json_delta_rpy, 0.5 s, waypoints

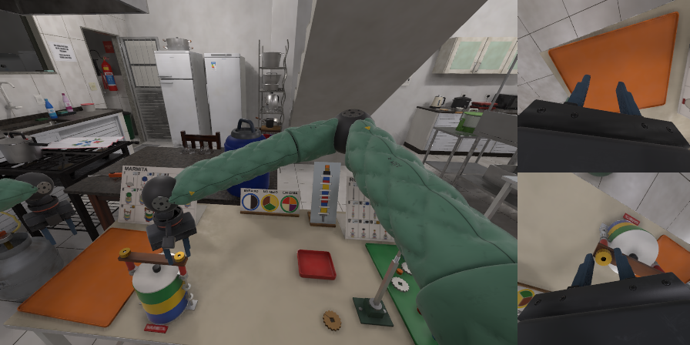R 581 120 246, -1 0 -100, -37 93 0, 37. L 820 557 182, -1 0 -100, 66 -75 0, 48. Base. Camera 154 -14 711, 87 -20 -46, -22 -98 1

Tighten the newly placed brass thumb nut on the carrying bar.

{"right": {"position": {"x": 0.1, "y": 0.3, "z": -0.4}, "rotation": {"roll": 0.1, "pitch": -0.4, "yaw": 52.6}, "grip": 0.00}, "left": {"position": {"x": -0.2, "y": -0.1, "z": -0.2}}}
